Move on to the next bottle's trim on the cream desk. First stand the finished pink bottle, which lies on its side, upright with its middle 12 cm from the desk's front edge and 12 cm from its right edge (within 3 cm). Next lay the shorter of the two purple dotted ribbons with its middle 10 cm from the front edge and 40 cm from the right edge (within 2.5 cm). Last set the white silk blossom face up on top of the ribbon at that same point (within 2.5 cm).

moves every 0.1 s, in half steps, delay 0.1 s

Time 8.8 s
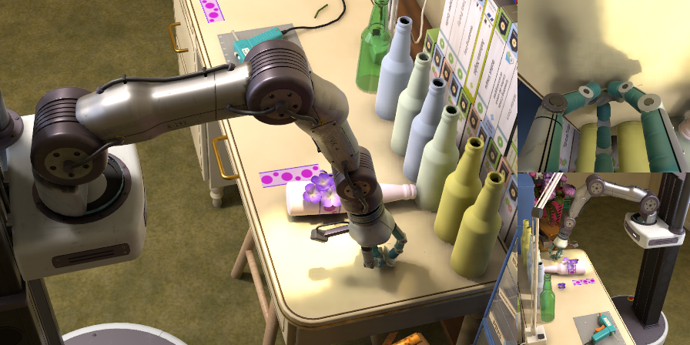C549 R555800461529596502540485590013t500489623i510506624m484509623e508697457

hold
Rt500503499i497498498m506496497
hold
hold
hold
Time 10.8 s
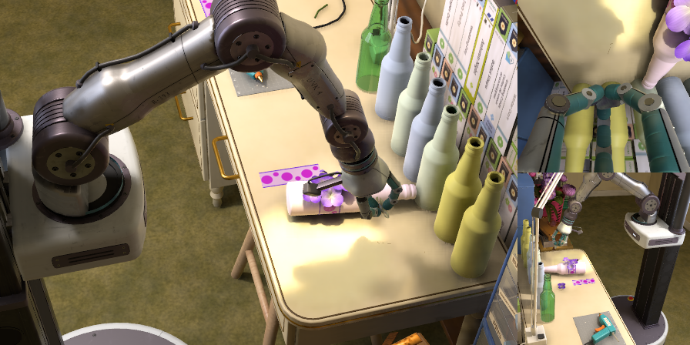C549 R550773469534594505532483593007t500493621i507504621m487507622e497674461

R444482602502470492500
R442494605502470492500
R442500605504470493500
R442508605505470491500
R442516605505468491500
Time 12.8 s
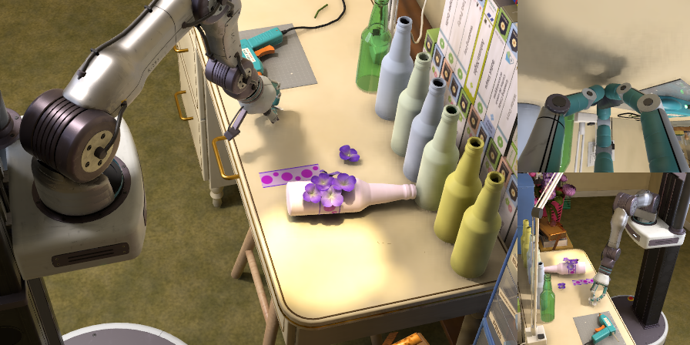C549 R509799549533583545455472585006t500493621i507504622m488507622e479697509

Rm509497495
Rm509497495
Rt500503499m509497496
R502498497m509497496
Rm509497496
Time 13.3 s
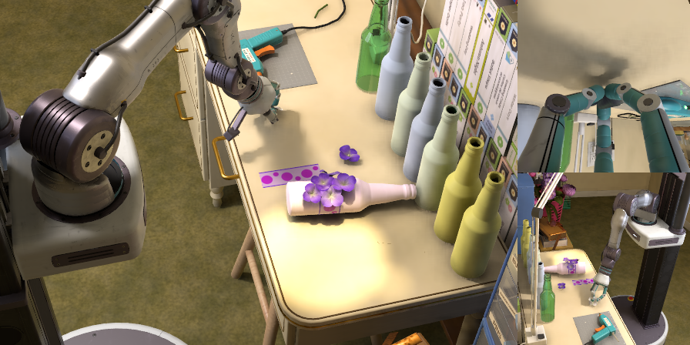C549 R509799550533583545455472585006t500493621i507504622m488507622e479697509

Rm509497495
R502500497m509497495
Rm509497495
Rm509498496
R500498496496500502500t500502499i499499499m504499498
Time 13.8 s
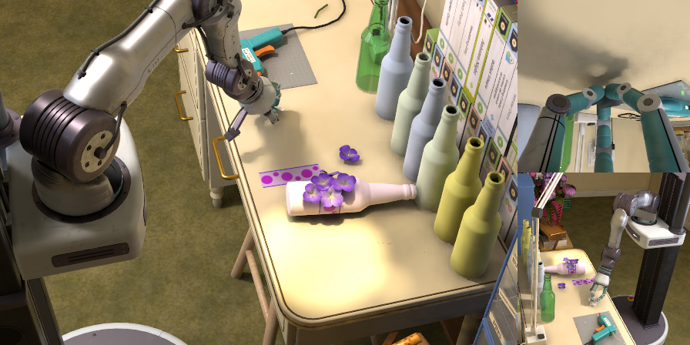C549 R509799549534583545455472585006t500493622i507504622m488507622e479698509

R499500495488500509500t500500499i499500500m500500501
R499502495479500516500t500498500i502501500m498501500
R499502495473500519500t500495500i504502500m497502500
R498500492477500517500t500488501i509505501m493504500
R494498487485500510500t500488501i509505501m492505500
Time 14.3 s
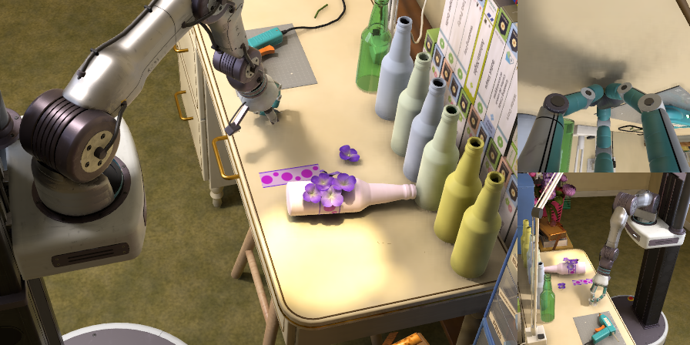C549 R509800549525591534457479588010t500491622i509505622m486508622e479697509

R489498482493500505500m495503501
R489498480t500496501m501500501
R489498480
R488496481
R491488483
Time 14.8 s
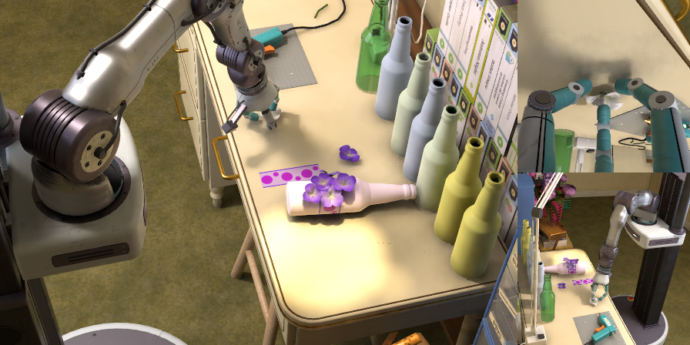C549 R506800545520594527458483589029t500479623i517510623m481511623e479695508

R494478487
R494470490
R497466494
R499472495
R500484496
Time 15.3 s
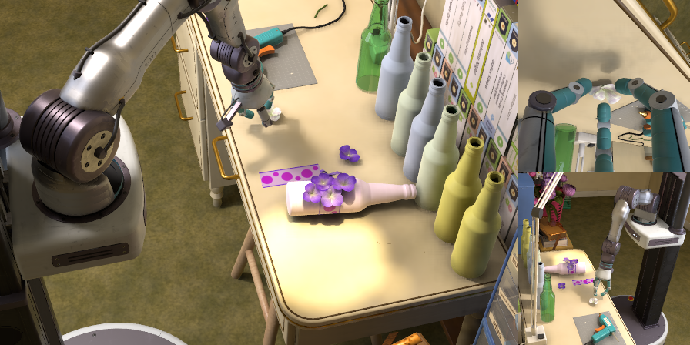C549 R504794542521594528458483589028t500479623i517510623m482510623e477689507

hold
hold
hold
R501494498
R501482498e500484500
R499464497e500468500
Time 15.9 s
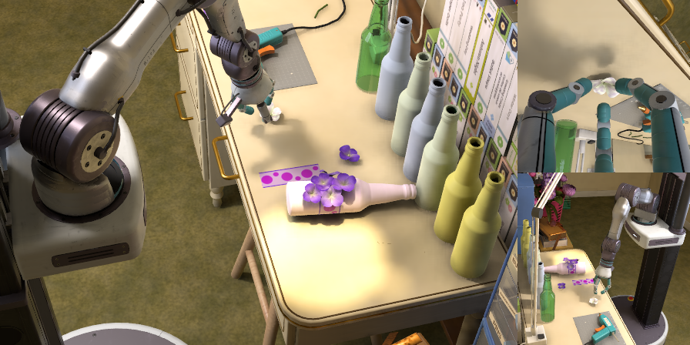C549 R504792542520594527458483589028t500479623i517510623m482510623e477687506

R499450497e498454499
R500448496e498452499
R502450497e500454500
R501454498e500456500
R501458498e502460501
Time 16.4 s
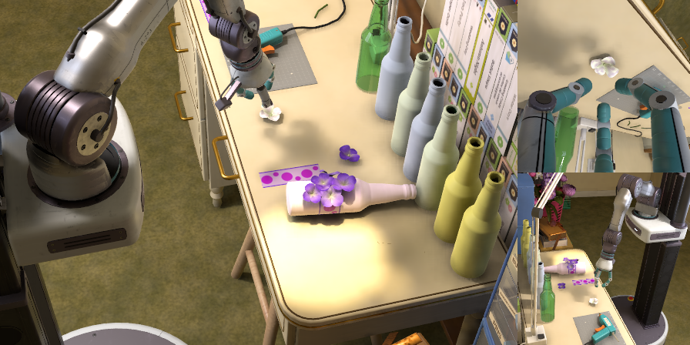C549 R504781542520594527458483589028t500479623i517510623m482510623e477676505

R501470498e502470504
Re502486504
hold
R500498496
hold
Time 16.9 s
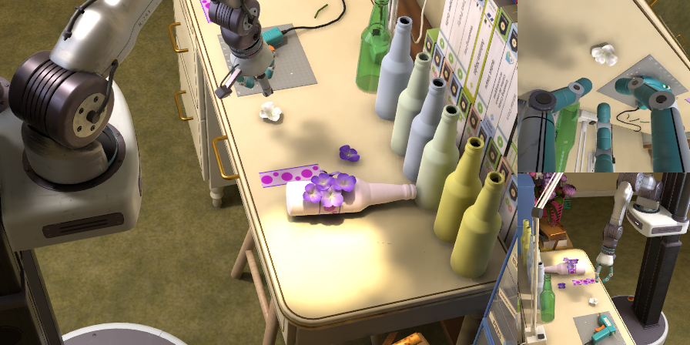C549 R504775542520594527458483589028t500479623i517510623m482510623e477670506

hold
R504500489501514505500t500492500i508504500m493504500
R508500482501530510500t500480500i518510500m483510500
R516500472503546515500t500469500i527516500m473516500
R521498464502560520500t500463500i533519500m467519500
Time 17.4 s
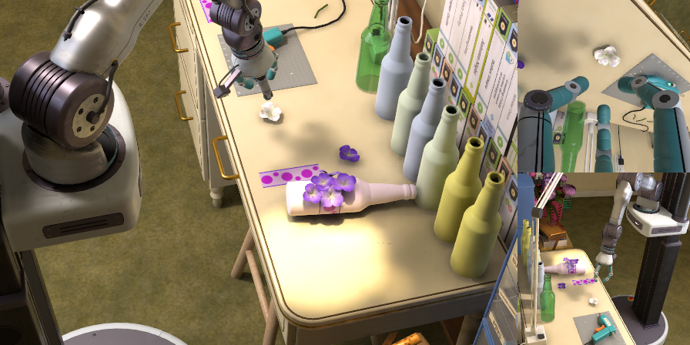C549 R505775541520595526468482593041t500472624i523513623m477513624e478670505

R526500455501572522500t500469500i525515501m473515500
R528500451500580523500t500482499i519511499m481511498
R528500451500584523500t500492499i509505499
R528500451500584521500
R528502451501584519500m499501500
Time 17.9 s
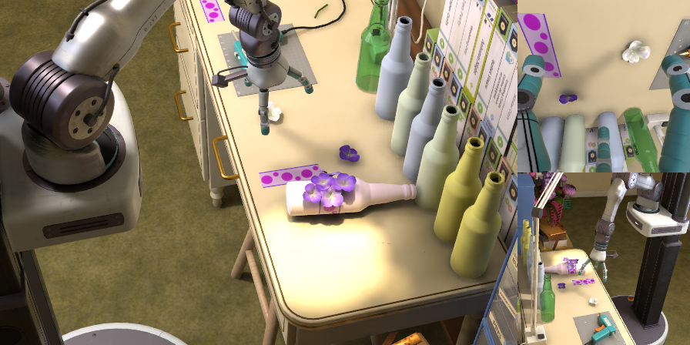C549 R511775530515598516532480592119t500433624i559534623m442534623e483670501

R528502451499584518500
R528500451497584517500
R526500450497584517500
R526500450496586514500
R527500453495586513500
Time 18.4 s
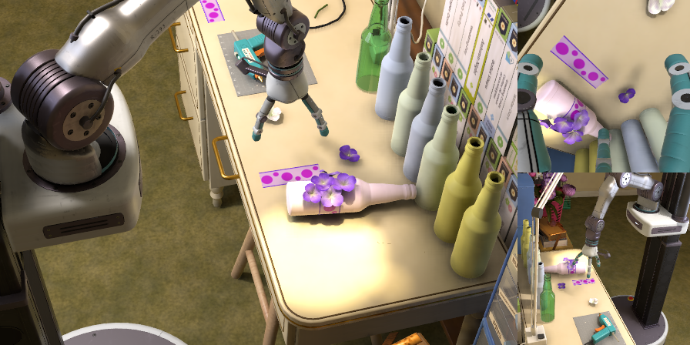C549 R517776518507600506589491545119t500431623i560534623m440534623e489671495

R527500453495586513500
R525500452493584512500
R525500452491584511500
R524500454490586510500
R526502455490586510500
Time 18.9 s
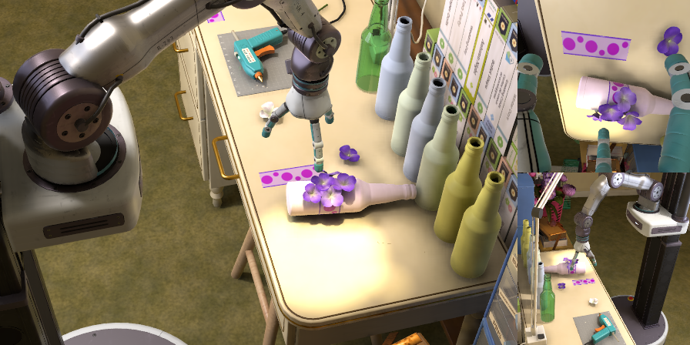C549 R524776506497600498596502472119t500431623i560534623m440534623e495674489

R524502454488584509500
R524502454486584508500
R523500456484584507500
R521500459484578507500
R520500465485568505500
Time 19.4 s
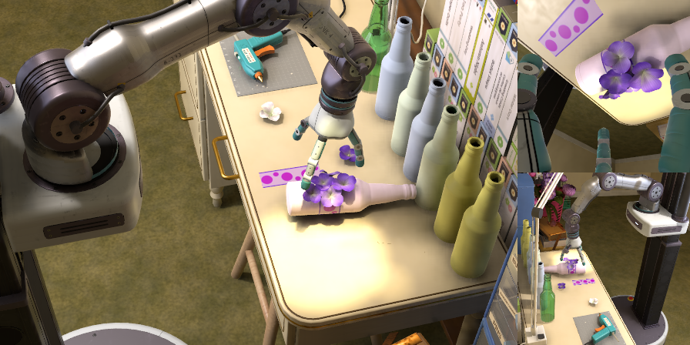C549 R530777494485599493550501413119t500431623i560534623m440534623e501681481

R515502474488552505500
R508500482492538502500
R503498490496520500500
R500498496
R498500499500500500500
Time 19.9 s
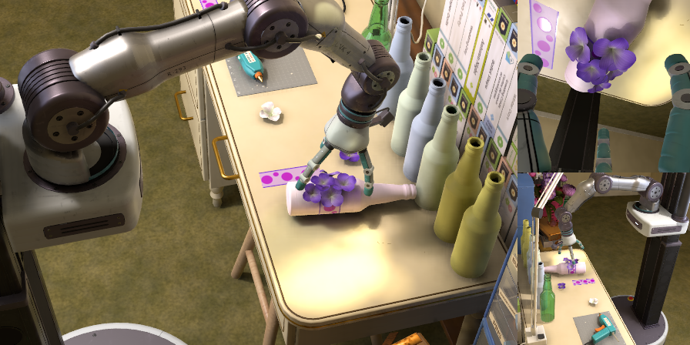C549 R534777488479597492510494401119t500431623i560534623m440534623e504685477

hold
hold
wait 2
R497498498
hold
R497498498
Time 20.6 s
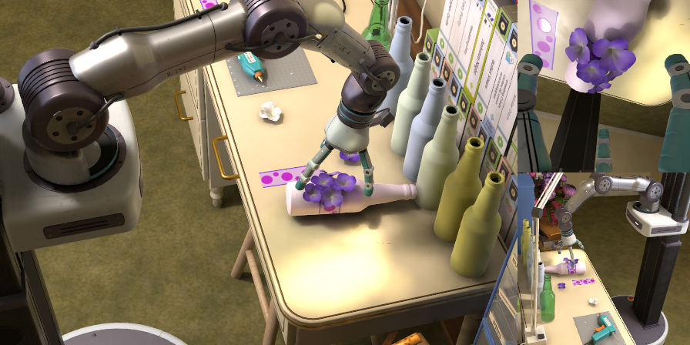C549 R534777488479597492510494401119t500431623i560534623m440534623e504686477

hold
hold
hold
R499516497
R498532496499498502500
R498548496
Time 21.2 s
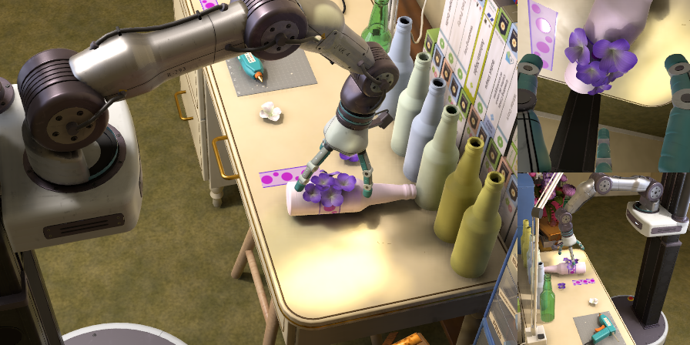C549 R534779488478597492510494401119t500431623i560534623m440534623e505686477

R499552497
R499554497
R499552497
R498548499
R498538499
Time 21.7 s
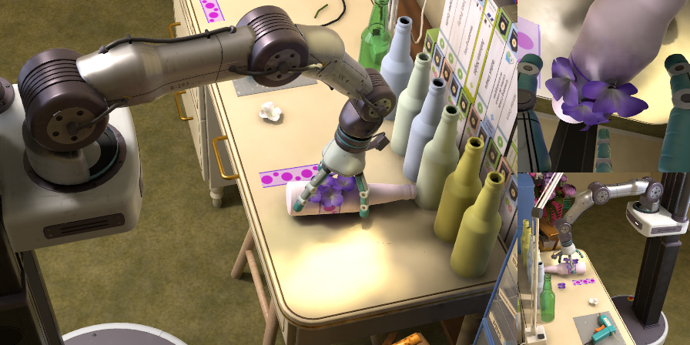C549 R534793488477597491510494401119t500431623i560534623m440534623e506699478

R498522499
R499506497
hold
R499498497500500500500
hold
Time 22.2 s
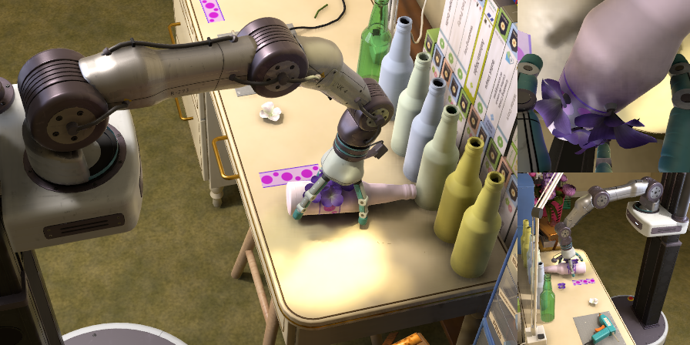C549 R534797488478597491510494401119t500431623i560534623m440534623e506704478

hold
Rt500505500i495497500m505497500
Rt500512500i489494500m510494500
hold
Rt500510499i491495499m509495499
Rt500506499i491495499m509495499
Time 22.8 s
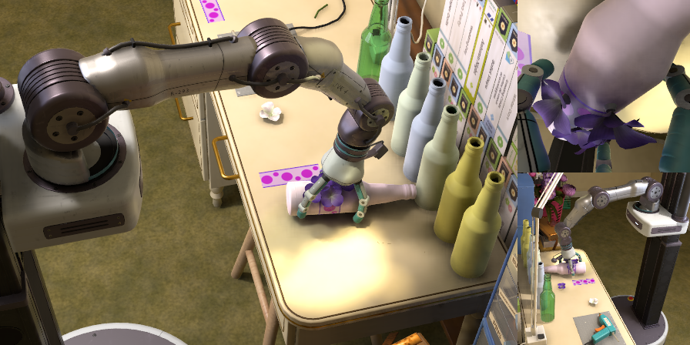C549 R534797488477597491510494401102t500442624i550529624m450529624e506704478

Rt500506500i490494500m510494500
Rt500505500i489494500m510494500
Rt500504500i489494500m511494500
Rt500494500i490494500m499501500
Rt500499500i499500500m501499500
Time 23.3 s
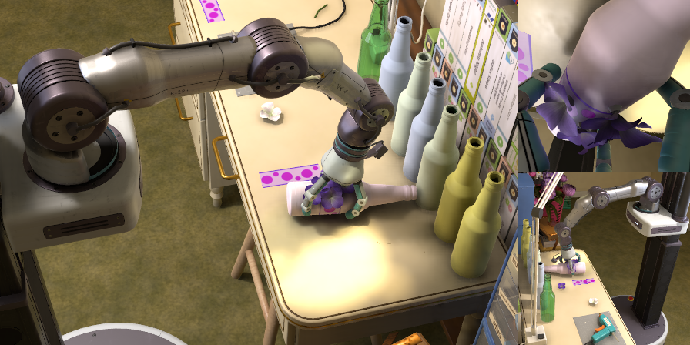C549 R534797488477597491511494401080t500448623i537521623m460523623e506704478

Rt500508501i494497500m508495500
Rt500518500i489493498m517489498
Rt500520500i483489496m521486497
Ri483489496m518488497
Ri483489496m515490498
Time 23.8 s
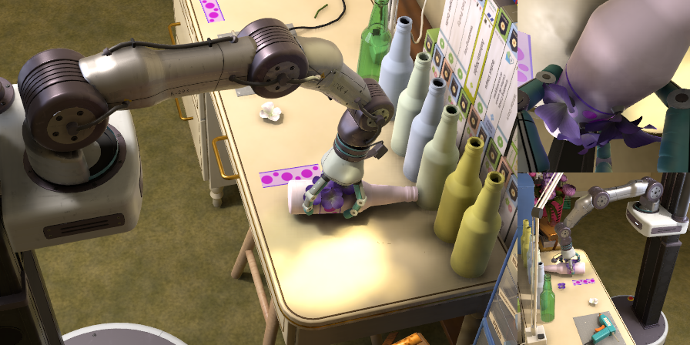C549 R534797488477597491511494401070t500451623i533519623m467519622e506704478

Rt500514500i484489496m509493499
Ri485489496m509493499
R498496499501500498500i485489496m509493499
R495484497504500489500i485488496m509492499
R489470496509498480500i486488496m509492499
R483454490514498467500i486487496m509492499
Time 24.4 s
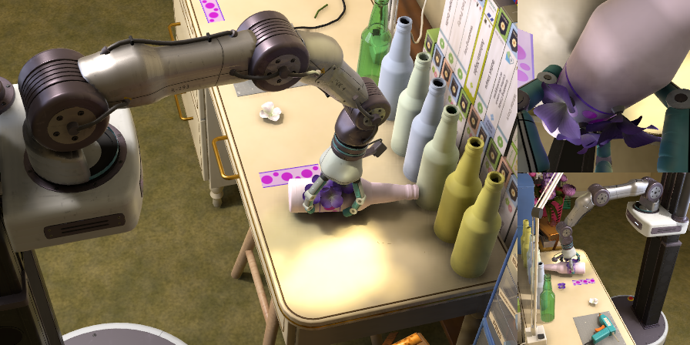C549 R533795488482598493510495401070t500450623i533519623m468518622e506701478

R484446484519500455500i486487496m509491499
R489452471521500447500i486486496m509491499
R498466460518500444500i487486496m509491499
R504478454517500443500i487486496m509490498
R509482452515502442500i487485496m509490498
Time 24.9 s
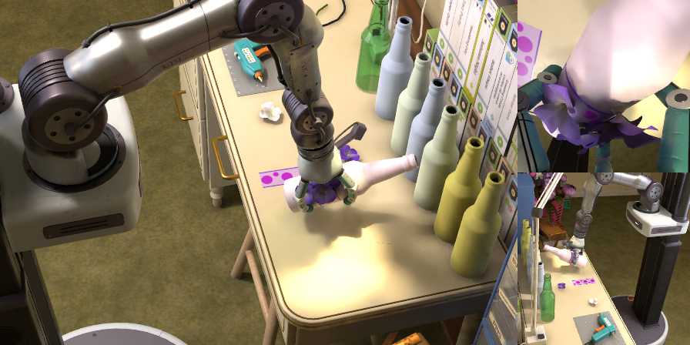C549 R532785482524597508511505401070t500451623i533519623m468519622e503676474

R509484452513502438500i487485496m508490499
R509486452510502439500i488485496m508491499
R509490452508504438500i488484496m507491499
R511494453506504437500i488484496m507490499
R511496453502506436500i488484496m507490499
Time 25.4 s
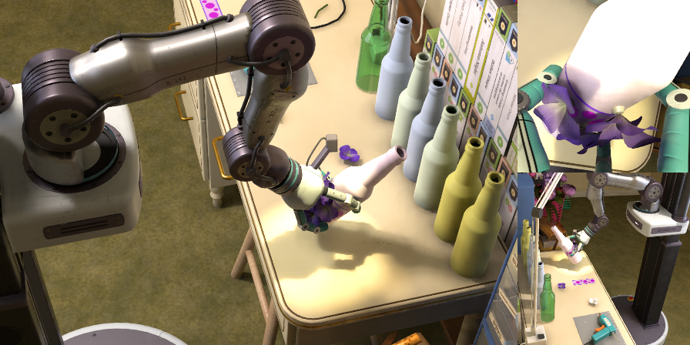C549 R535781471570570514512508401070t500451623i533519623m468519622e507683467

R513498454499506437500i488484496m507490499
R512500456500506440500i488484496m507491499
R509504461499506446500i489484496m506491499
R503518474498504464500i489483496m506491499
R501530487499502481500i489483496m506491499
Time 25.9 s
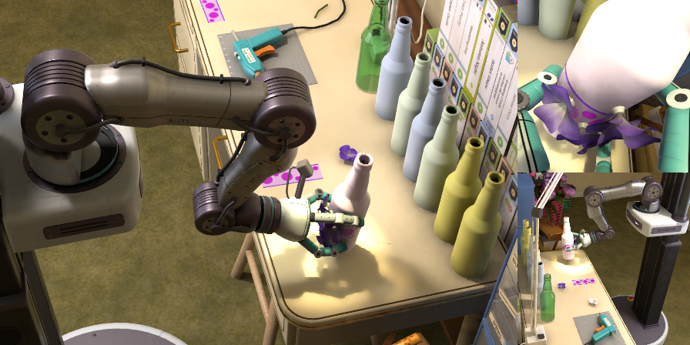C549 R539781461595528509509501400070t500451623i533519623m468519622e509711459

R500522493500502493500i489483496m506490499
Ri489483496m506490499
R499500497i489483496m505490499
Ri489483496m505490499
Ri489483496m505490499
R498504499t501513500i489483496m505490499
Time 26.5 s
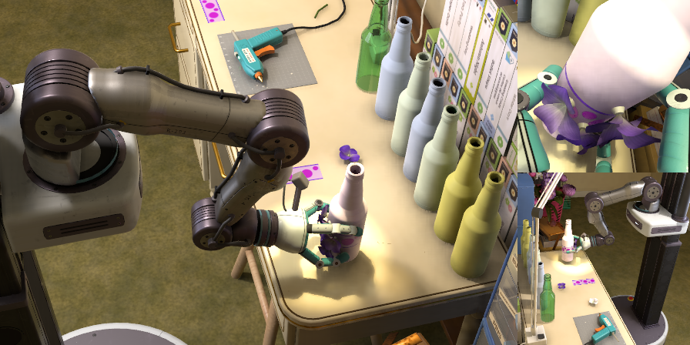C549 R539784460597523508509500400070t500451623i533519623m467519622e508720458

R498508499t501513500i489484496m505490499
R498510499t501513500i489484496m505490499
R498510499i489484496m504489499
R498510499i489484496m504489499
R498510499i489484496m504489499
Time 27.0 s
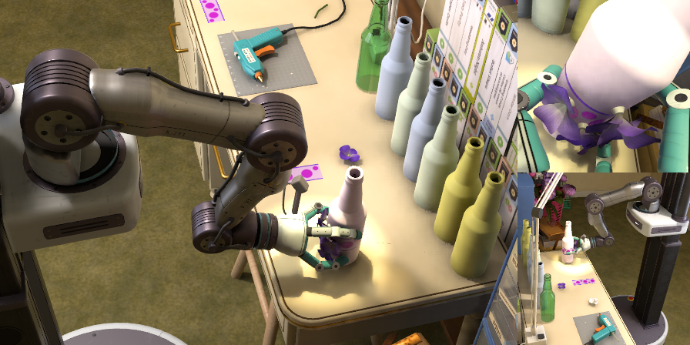C549 R539787460597523509509500400070t500451622i533519623m467519622e507721458

R499510497i489484496m504489499
R499512497i489484496m504489499
R498498499t501513501i489484497m503489500
Rt501513501i490485497m502489500
R503496499t501514501i491485497m502489500
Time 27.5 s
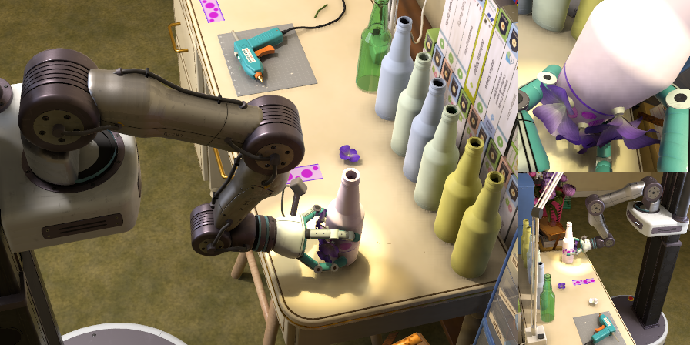C549 R538788460597524508509500400069t500450623i531518622m468518622e507723458

Rt501514500i492486497m502488499
Rt501514500i492486497m502488499
Rt501514500i492486497m502488499
R498500499t501507501i495494499m502496500
Rt500499500i499500500m500500501
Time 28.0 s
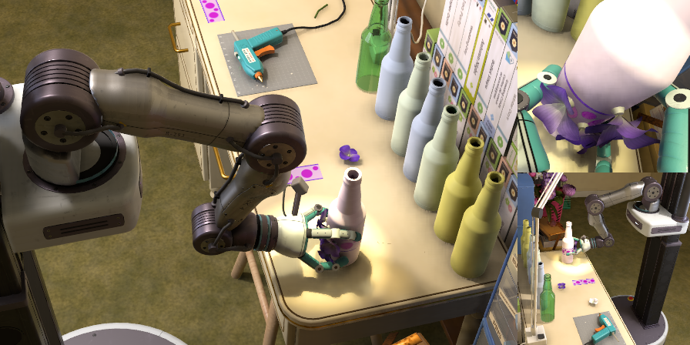C549 R539788460597523508509500400068t500450623i531518622m468518622e507722458

Rt500498500i502501500m498501500
Rt500496500i503502500m497502500
Rt500492500i514508500m487508500
Rt500482499i526515499m476514499
Rt500484499i527516497m477513499
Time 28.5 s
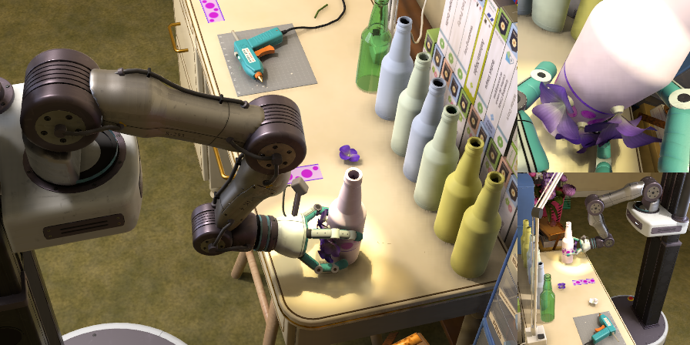C549 R539788460597523509509500400086t500442622i539522623m461523623e507722458

Rt500491500i514508499m488507499
Rt500498500i502501500m498501500
Rt500501501i496498502
R490498497501500503500t500501500i496498501
R472494496498500511500
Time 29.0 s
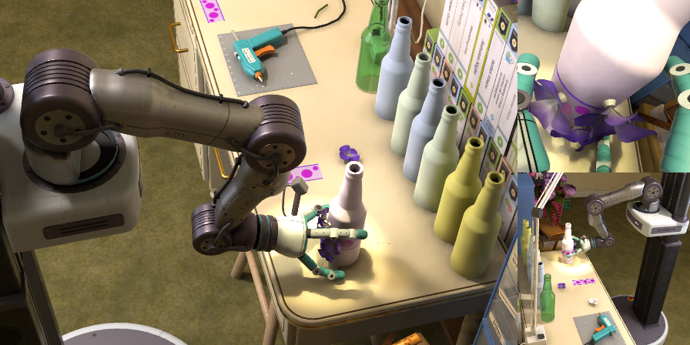C549 R539788460597524509509500400119t500429622i556532623m445532623e507722458

R453490494498500520500t500502500
R438488492498500527500t500503501
R429488491498500531500t500506501
R427488490498500531500t500506501
R435490493497500529500
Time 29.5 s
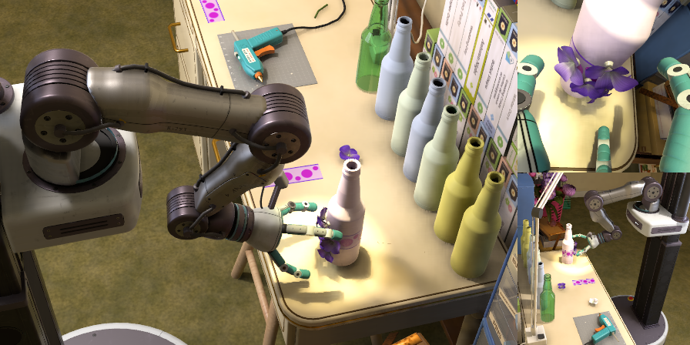C549 R525786459590543508509500400115t500434623i554531623m445532623e508717458

R447492492498500524500
R464494495498500515500
hold
hold
hold
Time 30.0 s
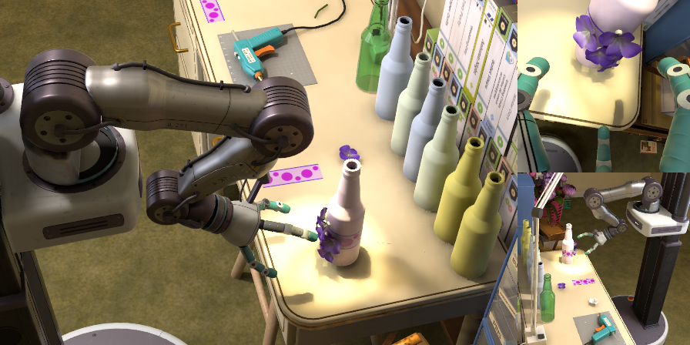C549 R515785458583556507509500400113t500437623i554531623m445532623e509714458

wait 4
R499494509491490504500t500511500i489494500m511494500
R501486519483480506500
R501476535473468507500t500510500i489494500m511494500
R501470547465456510500t500506500i490494500m511494500
R500468556457446510500t500504500i489494500m511494500
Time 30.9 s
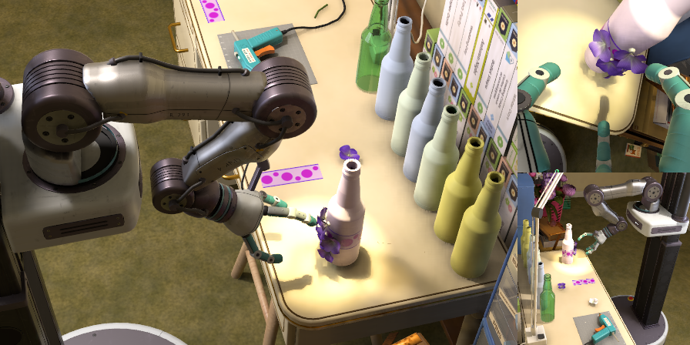C549 R515782463579561512525487404089t500448623i543525623m456526623e509708462

R501472558453440510500t500505500i489494500m511494500
R501482558452438512500t500506500i490494500m511494500
R502496557453438514500t500508500i490494500m510494500
R501510554454438515500t500509500i490494500m510494500
R502522552455436518500t500509500i490494500m510494500
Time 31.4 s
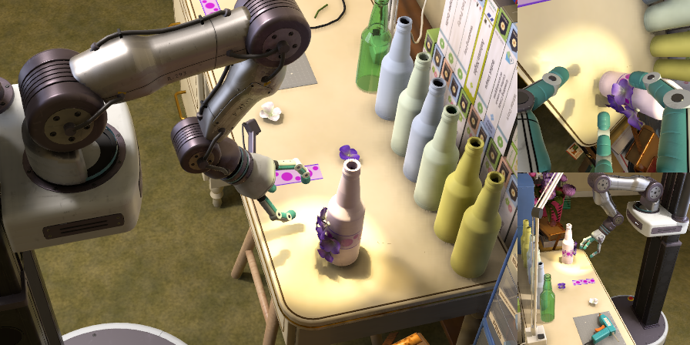C549 R515778478562575521570458442060t500457623i529517623m471517623e506686474

R502528549455434518500t500512500i490494500m510494500
R502530549458434517500t500512500i490494500m510494500
R502530549461432517500t500513500i495497500m506496500
R503530550462432518500t500513500i495497500m505497500
R504530549464430519500t500512500i497498500m504498500
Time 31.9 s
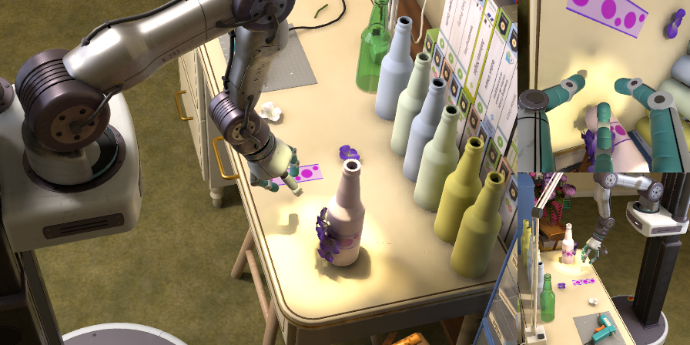C549 R516786491538591519591460508030t500474624i517510623m483510623e500678482

R503532548467430521500t500506497i490494496m510494496
R503532548469430522500t500505500i498499500m502499500
R503532548472430521500t500508497i491495496m509495496
R502528545476432521500t500502501i503502502m497502502
R500526539479440520500
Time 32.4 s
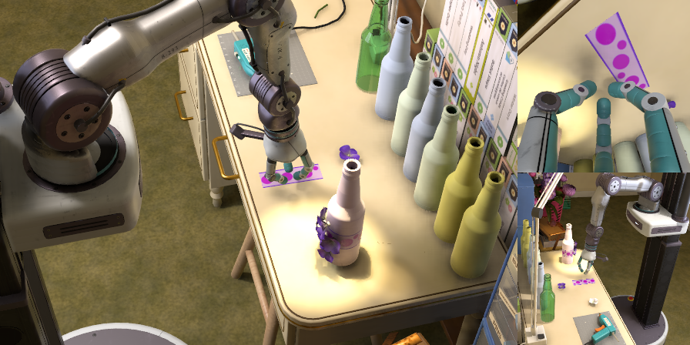C549 R517795503512599508571486569010t500486622i509505621m491505621e497682490

R499520530486454517500i505503502m495503502
R501514519491468511500
R499506509497482505500
hold
hold
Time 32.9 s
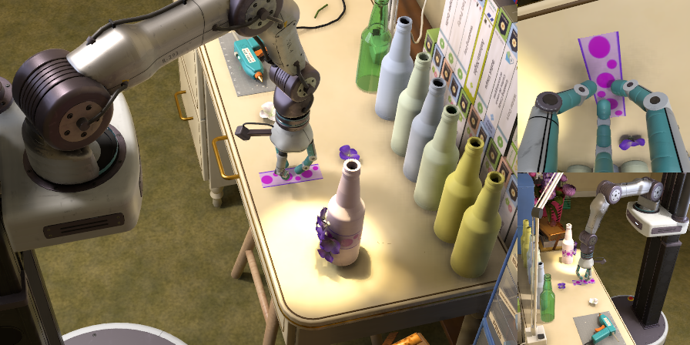C549 R517798509500600500547500588018t500485623i514508623m487508623e496690494

R499500497500500500500
hold
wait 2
R498500499
R498502499
R499504497
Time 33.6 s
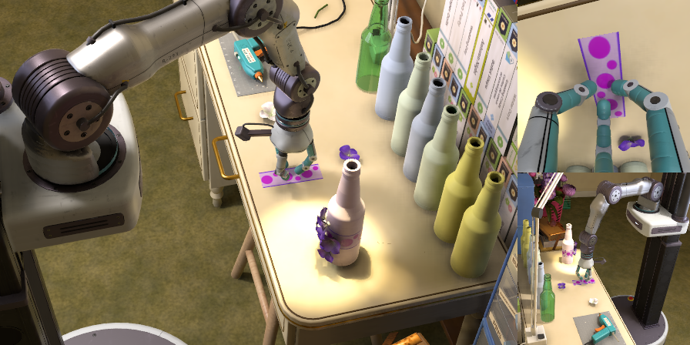C549 R517799510500600500547500588018t500485623i514508623m486508623e496691494

R499506497
R499506497
R498508499
R498508499
R498510499
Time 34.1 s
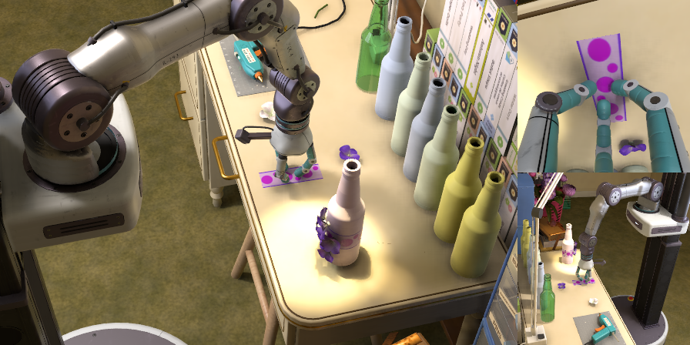C549 R517801509500600500547500588018t500485623i514508623m486508623e496692495

R499510497
R499510497
R499498497
hold
hold
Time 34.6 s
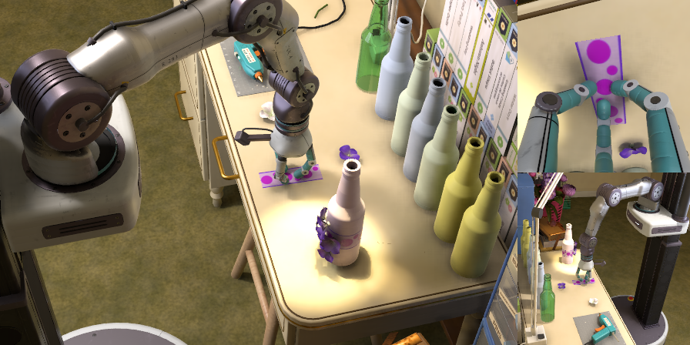C549 R517801509500600500547500588018t500485623i514508623m487508623e496694495

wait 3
R499500497
R497502501
R496502511
R495502525
R495502536
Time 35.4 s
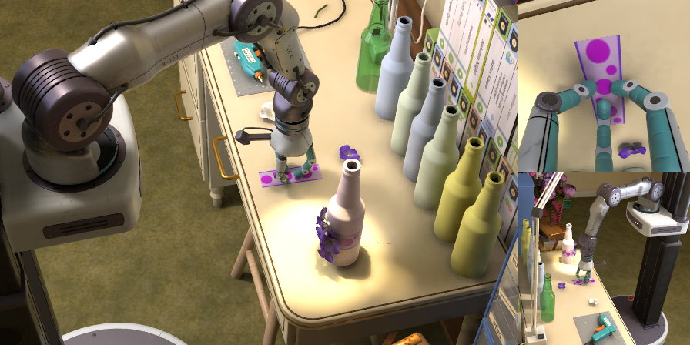C549 R517802510500600500547500588017t500485623i513508623m487508623e496694495

R492504542
R491504543
R492504542i501501501
R494504543m499501501
R494504543t500499500
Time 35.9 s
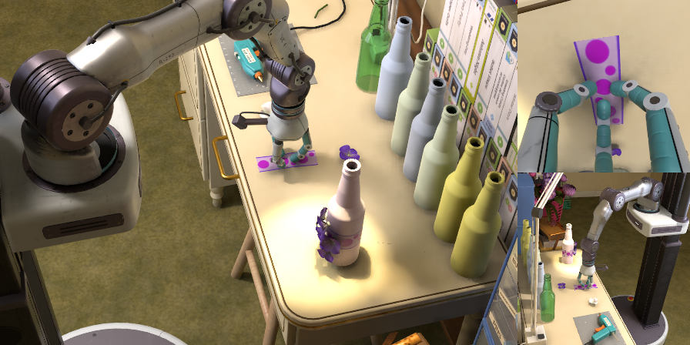C549 R516802521500600500547500588016t500485623i513507623m487507623e492697500

R493504540t500499501
R493504533i503502502m498501502
R495504520t500499501
hold
Rm497501501
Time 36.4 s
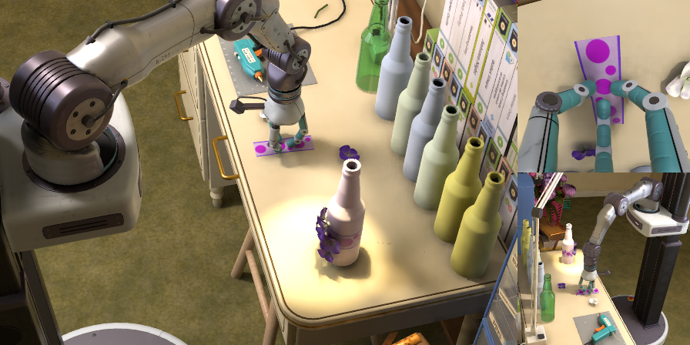C549 R515802529500600500547500588017t500484623i513507623m487507623e489700504

hold
R498502499t500494500i508505501m492505501
R498486499t500479499i520512500m480512500
R500466500t500468498i531518498m470517498
R497448505504492498500t500478499i522512498m479512498
R491442511505480496500t500491500i509505499m491505499
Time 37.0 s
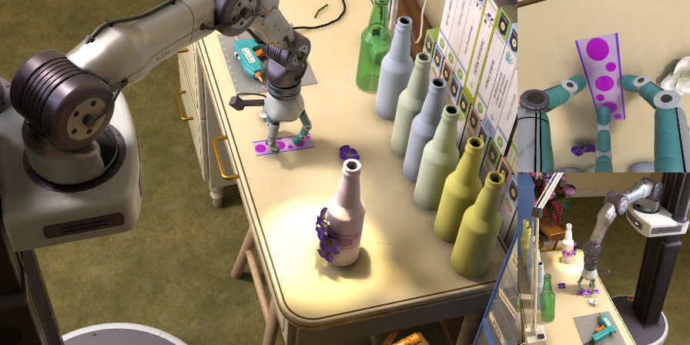C549 R515799530500600500547500588051t500467623i528516624m472516624e488697504

R485462526508458491500t500501501i499499500m501500500
R480490539512440486500t500503501
R478506547514430480500
R477510549515428478500t500501500
R477508544512432479500
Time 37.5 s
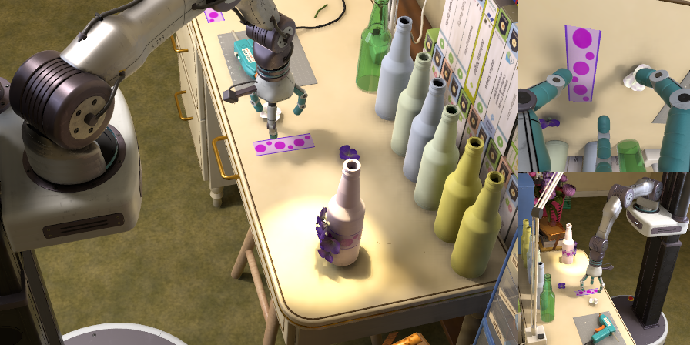C549 R511792538508599509509490599069t500459623i536521623m464521623e484689507

R480508539509440480500
R485506530507454483500
R488504521505468487500
R492502509504482493500
hold
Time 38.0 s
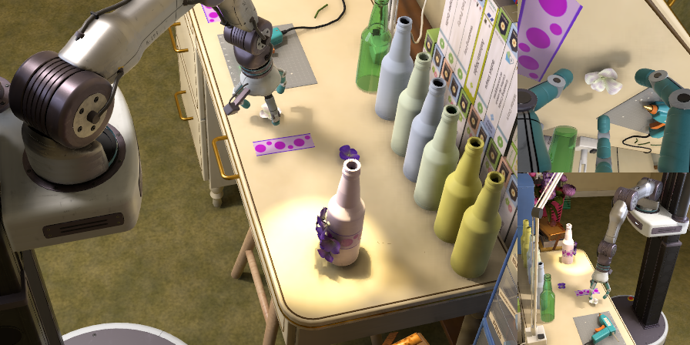C549 R507794548517596523461486591068t500459623i536521623m465520623e480690511

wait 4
R502498497
hold
hold
hold
R502506497
R503514499
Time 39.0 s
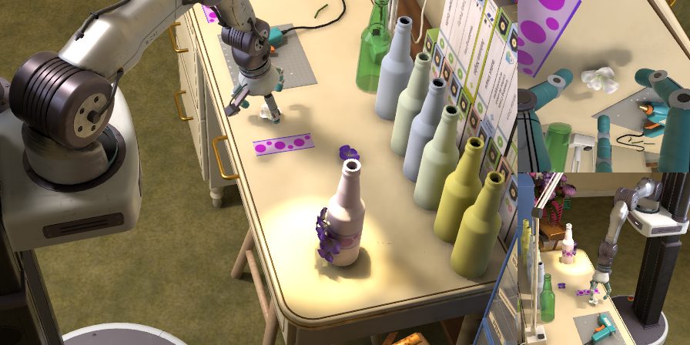C549 R507794548517596524458485590068t500459623i536521623m465520623e479691511

R504518500
R506518501500500500500
R504520500
R504518500
hold
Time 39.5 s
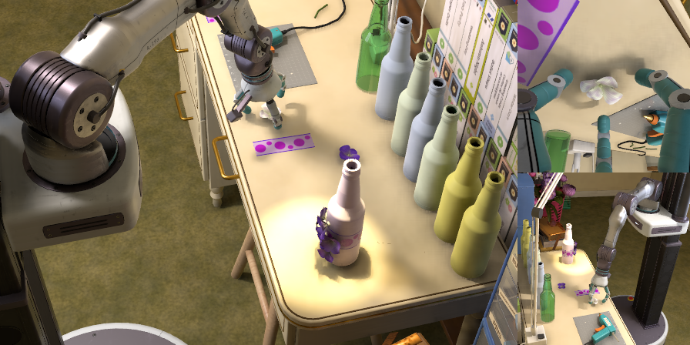C549 R508799549517596523458486590068t500459623i536521623m465520623e480696511

R502502497
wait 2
Rt500505500i496497500m504497500
hold
Rt500505500
Rt500505500i496498500m504498500
